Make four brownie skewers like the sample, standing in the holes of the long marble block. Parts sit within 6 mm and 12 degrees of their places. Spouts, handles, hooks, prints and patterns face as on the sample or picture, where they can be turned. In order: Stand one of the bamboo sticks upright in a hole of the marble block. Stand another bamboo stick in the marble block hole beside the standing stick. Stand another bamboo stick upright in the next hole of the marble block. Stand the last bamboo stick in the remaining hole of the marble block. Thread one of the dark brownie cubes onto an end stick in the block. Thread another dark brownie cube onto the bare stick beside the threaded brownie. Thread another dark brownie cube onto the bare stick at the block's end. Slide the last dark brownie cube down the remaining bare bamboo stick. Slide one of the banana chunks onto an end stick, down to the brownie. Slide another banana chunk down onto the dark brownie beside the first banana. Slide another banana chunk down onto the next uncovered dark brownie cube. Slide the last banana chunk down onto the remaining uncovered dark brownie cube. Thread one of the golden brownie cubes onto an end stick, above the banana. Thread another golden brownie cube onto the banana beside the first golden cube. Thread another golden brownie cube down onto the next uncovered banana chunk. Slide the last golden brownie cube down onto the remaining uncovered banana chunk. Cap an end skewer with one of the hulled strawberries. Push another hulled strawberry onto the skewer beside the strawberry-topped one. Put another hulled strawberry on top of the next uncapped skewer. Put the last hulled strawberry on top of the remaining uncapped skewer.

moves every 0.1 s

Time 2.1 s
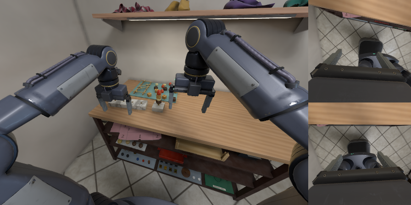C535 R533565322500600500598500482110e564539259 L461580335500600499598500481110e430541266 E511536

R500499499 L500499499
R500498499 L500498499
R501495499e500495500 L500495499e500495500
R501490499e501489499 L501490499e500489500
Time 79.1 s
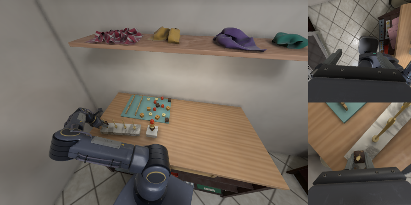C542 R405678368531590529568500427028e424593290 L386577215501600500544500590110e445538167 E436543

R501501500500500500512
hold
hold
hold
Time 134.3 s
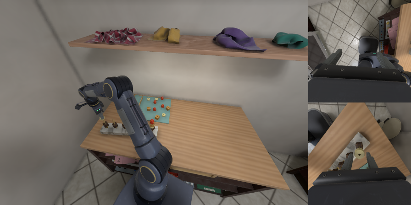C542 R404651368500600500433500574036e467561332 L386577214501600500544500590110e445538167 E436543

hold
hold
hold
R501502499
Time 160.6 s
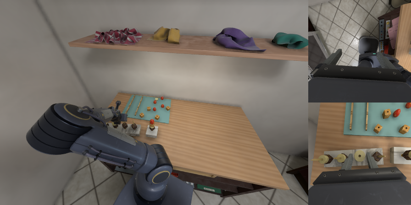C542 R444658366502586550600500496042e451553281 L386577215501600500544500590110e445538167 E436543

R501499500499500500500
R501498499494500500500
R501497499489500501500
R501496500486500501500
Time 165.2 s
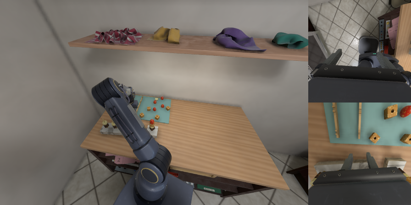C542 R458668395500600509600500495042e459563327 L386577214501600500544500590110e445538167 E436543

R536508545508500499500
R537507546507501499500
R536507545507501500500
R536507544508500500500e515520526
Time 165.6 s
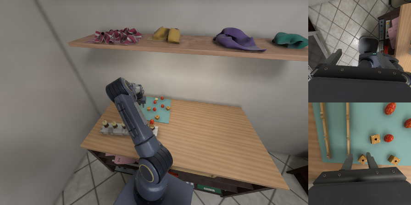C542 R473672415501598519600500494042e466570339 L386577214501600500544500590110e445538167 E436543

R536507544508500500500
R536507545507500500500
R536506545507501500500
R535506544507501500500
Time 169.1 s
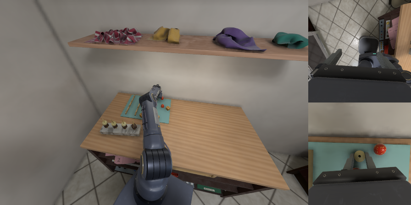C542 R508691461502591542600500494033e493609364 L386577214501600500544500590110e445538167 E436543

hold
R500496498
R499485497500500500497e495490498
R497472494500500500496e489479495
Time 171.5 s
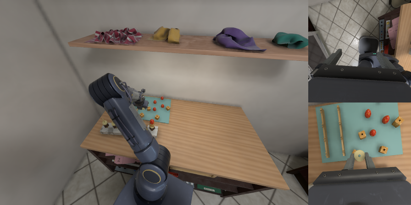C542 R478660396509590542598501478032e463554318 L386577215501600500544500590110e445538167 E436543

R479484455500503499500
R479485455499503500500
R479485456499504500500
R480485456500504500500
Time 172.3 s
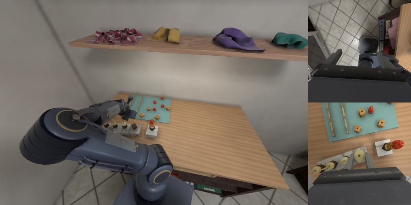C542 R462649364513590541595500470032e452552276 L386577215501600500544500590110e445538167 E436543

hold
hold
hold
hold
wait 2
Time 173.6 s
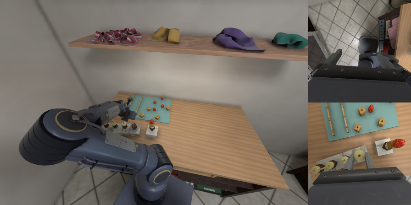C542 R463651364513590541595500470032e451552276 L386577215501600500544500590110e445538167 E436543

R503513499
R502510499
R501509499
R501510500
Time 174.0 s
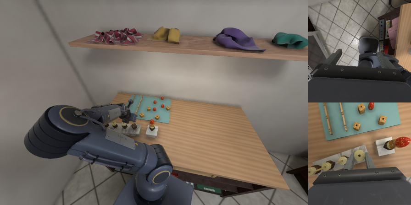C542 R463655364513590541595500470032e450553279 L386577215501600500544500590110e445538167 E436543

R501509500
R501507500
R501504500
R501502499
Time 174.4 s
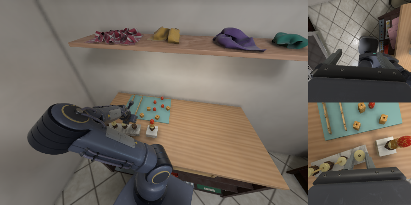C542 R463658364513590541595500470032e450553281 L386577215501600500544500590110e445538167 E436543

hold
hold
R501500500499500500510
hold
R501500500500500500500
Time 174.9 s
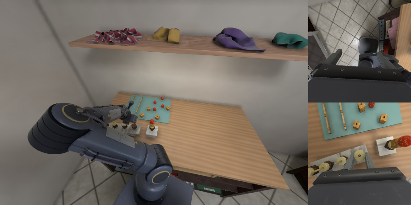C542 R463658364513591540595500470032e450553282 L386577215501600500544500590110e445538167 E436543

R501500500
hold
hold
R501499500499500500500
R501497500495500502500
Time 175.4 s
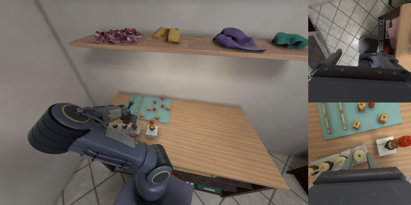C542 R463658364513591540595500470042e450553282 L386577215501600500544500590110e445538167 E436543

R501495500490500503500
R501494499486500504500
R500494499483500505500
R501493499483500506500
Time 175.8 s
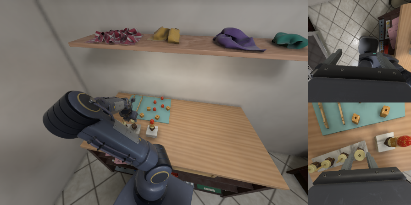C542 R463656363509596525595499470042e456549290 L386577215501600500544500590110e445538167 E436543

R501493500483500506500
R501493499486500505500
R501495499490500503500
hold
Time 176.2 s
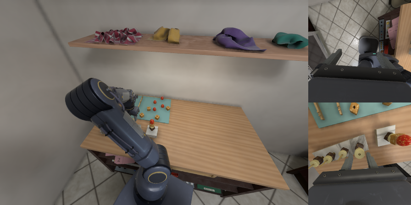C542 R463653363501600501595500470042e461548300 L386577215501600500544500590110e445538167 E436543

R501499500498500501500
hold
R501499499500500500471
hold
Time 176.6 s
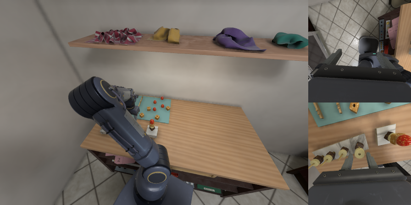C542 R463653363500600499595500470042e462548301 L386577215501600500544500590110e445538167 E436543

hold
R500500500
hold
hold
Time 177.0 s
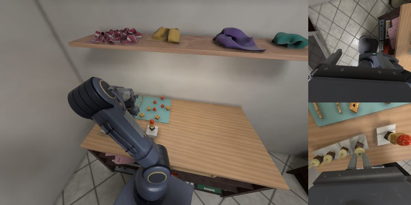C542 R463653363500600500595500470012e461548301 L386577215501600500544500590110e445538167 E436543

hold
hold
R501502499
R501507499
R501513500
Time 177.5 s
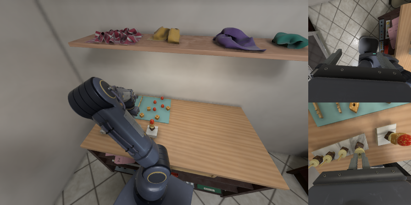C542 R463654363500600500595500470013e461548302 L386577215501600500544500590110e445538167 E436543

R501517501
R500520500
R500521500
R500521500e491511511
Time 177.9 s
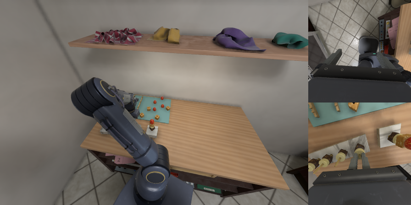C542 R462663364500600500595499470013e459551306 L386577215501600500544500590110e445538167 E436543

R500520500e491511510
R501515500
R501508499
hold
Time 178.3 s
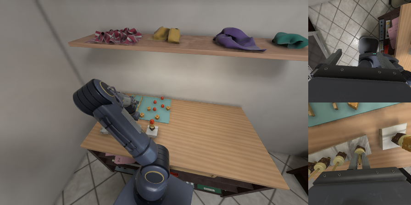C542 R462668364500600500595500470013e456554309 L386577215501600500544500590110e445538167 E436543

hold
hold
R501498500
R501495501
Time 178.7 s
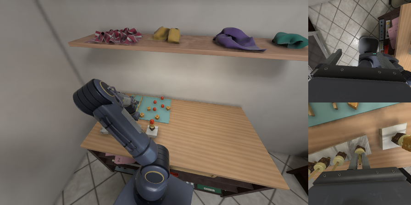C542 R462668364500600499595499470013e456554309 L386577215501600500544500590110e445538167 E436543

R504493510
R508493521500500500530
R511496529
R511499532501501500500
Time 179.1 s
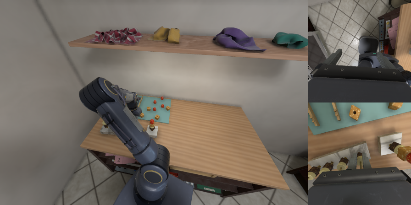C542 R465666372500600499595499470017e458555314 L386577215501600500544500590110e445538167 E436543

R509505530503505499500
R508509526504509498500
R507510522506512497500
R507510521507515496500e481520505
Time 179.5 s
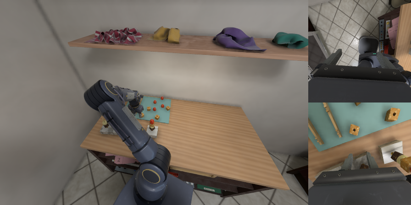C542 R468670384504600506590499456043e455562320 L386577215501600500544500590110e445538167 E436543

R508512524508517495500
R509515527508516495500
R509516530507516496500
R509515529507516496500
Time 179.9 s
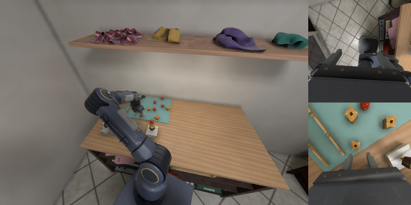C542 R472677397514598514576498435043e447574325 L386577214501600500544500590110e445538167 E436543

R508512524506513496500
R506509516505509497500
R503504508503505499500
hold
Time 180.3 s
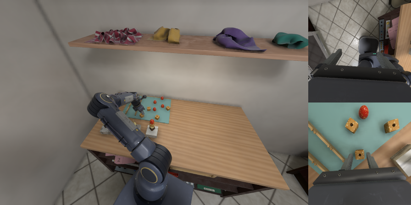C542 R474680403519597517568500427043e444582328 L386577214501600500544500590110e445538167 E436543

hold
hold
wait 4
R501510499
R501521499
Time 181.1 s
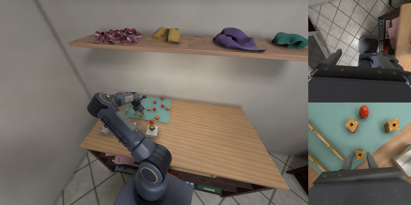C542 R473681403519597517568500427043e444583329 L386577215501600500544500590110e445538167 E436543

R501525499
R500522499500499500500e497515506
R500513499e497510502
hold
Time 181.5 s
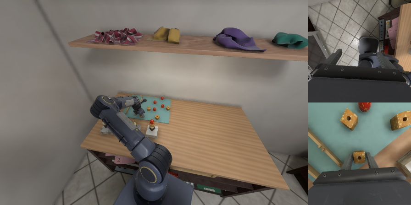C542 R474691402519597517569499427043e443589331 L386577214501600500544500590110e445538167 E436543

hold
R501499500500500501483
R501499500
hold
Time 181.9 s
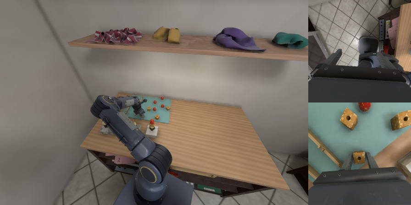C542 R474691403518597517569500427043e443588332 L386577214501600500544500590110e445538167 E436543

hold
hold
hold
R500497499
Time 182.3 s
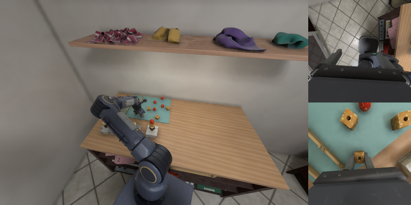C542 R474690403518597517569500427028e443588332 L386577214501600500544500590110e445538167 E436543

R499486498
R496473497
R486467492500498500500
R475468486500495499500
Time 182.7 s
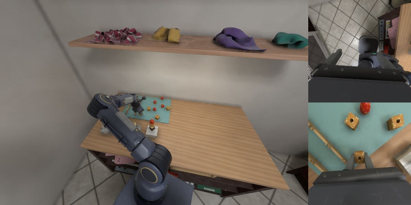C542 R471681401518597518570500428027e443582327 L386577214501600500544500590110e445538167 E436543

R468474482500491499500
R466479482500487500500e491485471
R463480480500485500500
R456478478500485500500
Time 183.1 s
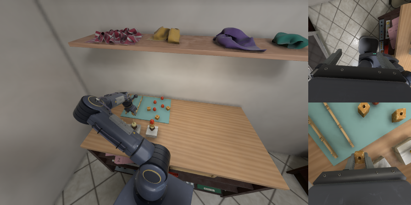C542 R456672393515597521581500442027e439575314 L386577214501600500544500590110e445538167 E436543

R455477477500486500500
R455476477500486500500
R455476476500486500500
R456477477500487500500e497494472
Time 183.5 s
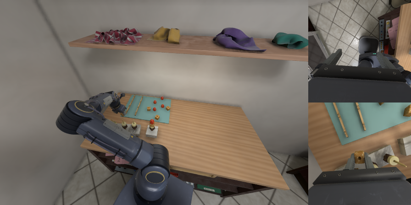C542 R436662384511596524592500460027e438569301 L386577215501600500544500590110e445538167 E436543

R454477477500486501500e498495474
R455478477500486500500
R456477477500486500500
R456478477499487500500
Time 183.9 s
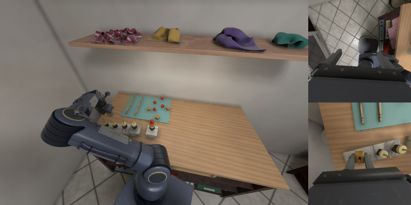C542 R416652374506596526598500480027e438567290 L386577215501600500544500590110e445538167 E436543

R465482482499490500500
R475487487500492501500
R487492493500495501500
hold
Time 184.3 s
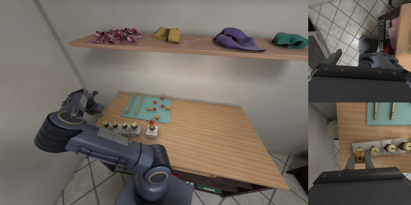C542 R405646368502597526600500492027e438566287 L386577215501600500544500590110e445538167 E436543

hold
R501500500
hold
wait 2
R502500501
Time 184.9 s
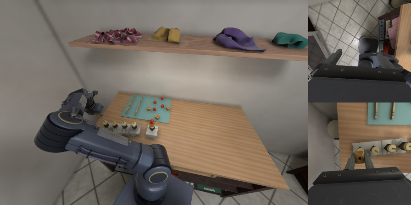C542 R404646368502597526600500492027e438566287 L386577215501600500544500590110e445538167 E436543

hold
hold
hold
R502509499
R503518498
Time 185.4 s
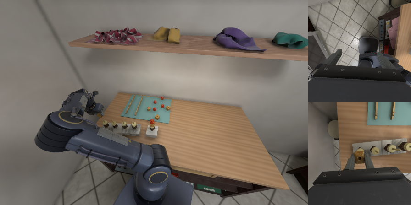C542 R405648368502597526600500492027e438566287 L386577215501600500544500590110e445538167 E436543

R503518498e493509499
R502512499
R501509500
R501509500
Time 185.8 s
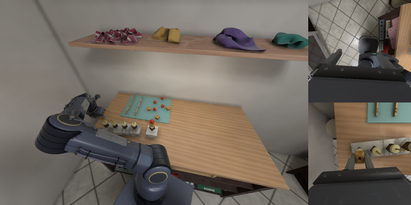C542 R405654368502597525600500492027e436569287 L386577215501600500544500590110e445538167 E436543

R501508500
R501507499
hold
R501503500
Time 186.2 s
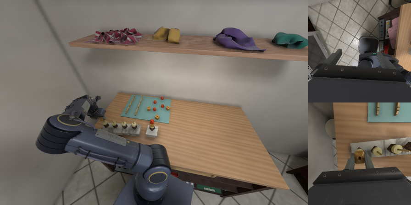C542 R405657368502597526600500492027e435570287 L386577215501600500544500590110e445538167 E436543

hold
hold
R501507500
R500513500
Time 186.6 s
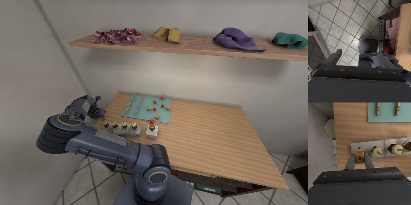C542 R405658368502597526600500492027e435570288 L386577215501600500544500590110e445538167 E436543

R500517501
R500518501
R500517500
R500514500
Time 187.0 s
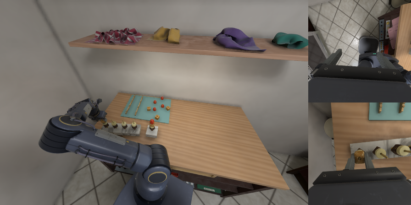C542 R404664368502597526600500492027e433574289 L386577215501600500544500590110e445538167 E436543

R501509500
hold
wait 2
R501499500500500500500
hold
